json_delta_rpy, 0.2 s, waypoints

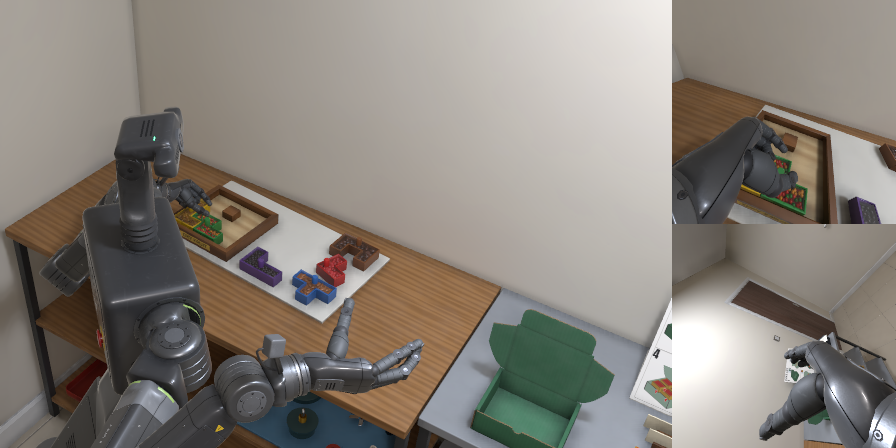R 268 -433 635, 78 60 16, 62 -76 -20, 96, tips 15 -12 123, 21 106 124, 4 106 125, -13 107 122, -28 104 102. L 249 610 113, 69 -30 -66, -38 -92 2, 18, tips 15 -24 125, 15 -70 126, 7 -43 74, -10 -40 66, -21 -39 60. Base. Camera -158 -1189 1474, 32 73 -61, 93 -35 7

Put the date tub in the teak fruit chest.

{"right": {"position": {"x": -0.4, "y": -0.2, "z": 0.0}}, "left": {"position": {"x": 0.2, "y": -0.2, "z": 0.1}, "thumb": {"thumb_x": 0.2, "thumb_y": 0.1, "thumb_z": 0.0}, "index": {"index_x": -0.1, "index_y": 0.4, "index_z": 0.0}, "middle": {"middle_x": -0.1, "middle_y": -0.1, "middle_z": 0.1}, "ring": {"ring_x": 0.0, "ring_y": 0.0, "ring_z": 0.1}, "little": {"little_x": 0.2, "little_y": 0.0, "little_z": 0.1}}, "base": {"forward": 0.0, "left": 0.0, "turn_left": -4.2}}
